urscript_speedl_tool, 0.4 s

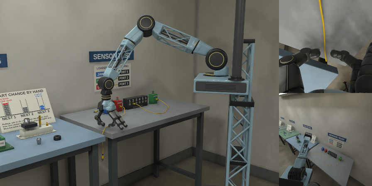R -213 528 1778, 0 100 0, 91 0 -41, 26, tips 0 -26 158, 30 122 159, 0 23 160, -30 124 157. Base. Camera 1397, 0 17 98, 100 0 0

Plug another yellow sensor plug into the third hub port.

speedl(in_tool([0.001, -0.001, 0.024, 0.00, 0.00, 0.00]), a=5)
rq_move(212)
set_thumb([0.000, 0.000, 0.000])
set_index([0.000, 0.000, 0.000])
set_middle([0.000, 0.000, 0.000])
set_ring([0.000, 0.000, 0.000])
set_base([0.000, 0.000, 0.000])
